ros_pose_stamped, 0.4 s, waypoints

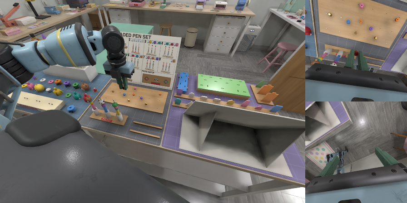R 390 -467 352, 0 0 -100, 0 -100 0, 110. L 485 368 145, 0 0 -100, 27 -96 0, 13. Base. Head 30 48. Camera 184 39 514, 58 33 -74, 50 -87 0
right_pose: {position: {x: 0.3896, y: -0.4671, z: 0.3520}, orientation: {x: -1.000, y: 0.000, z: 0.000, w: 0.001}}
right_gripper: {position: 0.1100}
left_pose: {position: {x: 0.4852, y: 0.3684, z: 0.1453}, orientation: {x: -0.991, y: -0.135, z: 0.002, w: 0.002}}
left_gripper: {position: 0.0127}
base: {forward: 0.0000, left: 0.0000, turn_left: 0.000}
head: {pan: 0.521, tilt: 0.839}

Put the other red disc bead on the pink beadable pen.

right_pose: {position: {x: 0.3895, y: -0.4671, z: 0.3520}, orientation: {x: -1.000, y: 0.000, z: 0.000, w: 0.000}}
left_pose: {position: {x: 0.3903, y: 0.4572, z: 0.1770}, orientation: {x: -0.991, y: -0.135, z: 0.005, w: 0.002}}
left_gripper: {position: 0.0103}
base: {forward: 0.0000, left: 0.0001, turn_left: 0.000}
head: {pan: 0.519, tilt: 0.839}
